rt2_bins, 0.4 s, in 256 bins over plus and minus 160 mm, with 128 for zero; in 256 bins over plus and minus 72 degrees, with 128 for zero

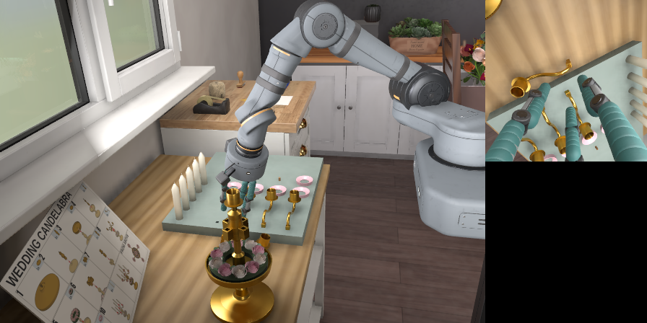R 589 -27 131, 28 -19 -94, 91 37 19, 49. Camera 263 933 746, 27 -86 -43, -96 -27 -7

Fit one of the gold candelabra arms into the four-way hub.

0 128 128 88 128 128 128 157
